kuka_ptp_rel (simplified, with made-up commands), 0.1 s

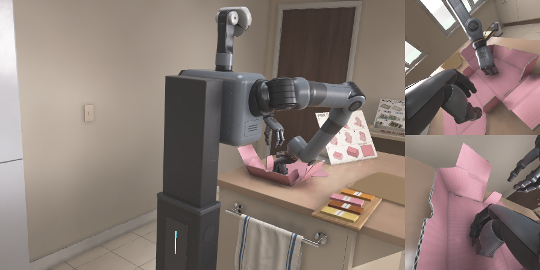R joints 83 47 -126 99 -16 -9 112, 491 -27 -4, 0 2 -100, 57 82 1, 0, tips 14 50 101, 24 42 102, 6 43 71, -13 40 65. L joints 57 39 -47 74 98 -77 -62, 616 96 127, -1 1 -100, 13 99 1, 34, tips 17 -21 124, 26 -72 125, 6 -72 124, -13 -40 67. Torso joints 781. Base. Camera -1009 -812 557, 74 63 -22, 66 -75 5

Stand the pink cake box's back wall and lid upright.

R: GRIP(0.1)
L: PTP_REL {A1 -0.06, A2 0.00, A3 0.00, A4 -0.03, A5 -0.01, A6 0.02, A7 -0.07}
L: GRIP(31.3)
L: SET_thumb({thumb_x -0.2, thumb_y -2.3, thumb_z 0.0})
L: SET_index({index_x 0.1, index_y 2.1, index_z 0.0})
L: SET_middle({middle_x 0.0, middle_y 1.7, middle_z 0.0})
